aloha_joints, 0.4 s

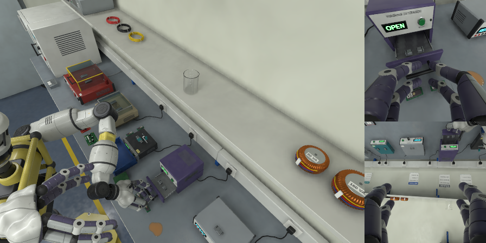R joints 132 58 -60 114 -84 97 131, 539 -363 683, 84 23 -50, -31 95 -8, 202, tips 29 -117 235, 29 116 235, -29 116 235, -29 -116 235. L joints 103 1 -101 107 -121 93 23, 673 -103 62, 68 7 -73, 10 -100 -1, 20, tips 29 23 235, 29 -23 235, -29 -23 235, -29 23 234. Torso joints 569. Camera 733 -704 1350, 18 66 -73, 97 -26 0
[1.793, 0.014, -1.756, 1.868, -2.105, 1.629, 0.403, 0.10, 0.029, 0.023, 0.235, 0.029, -0.023, 0.235, -0.029, -0.023, 0.235, -0.029, 0.023, 0.234, 2.309, 1.021, -1.043, 1.983, -1.466, 1.694, 2.292, 1.00, 0.029, -0.117, 0.235, 0.029, 0.116, 0.235, -0.029, 0.116, 0.235, -0.029, -0.116, 0.235, 0.569]

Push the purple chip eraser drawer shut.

[1.788, 0.068, -1.768, 1.827, -2.126, 1.568, 0.329, 0.10, 0.029, 0.023, 0.235, 0.029, -0.023, 0.235, -0.029, -0.022, 0.235, -0.029, 0.023, 0.234, 2.309, 1.021, -1.043, 1.983, -1.466, 1.694, 2.292, 1.00, 0.029, -0.117, 0.235, 0.029, 0.116, 0.235, -0.029, 0.116, 0.235, -0.029, -0.116, 0.235, 0.569]
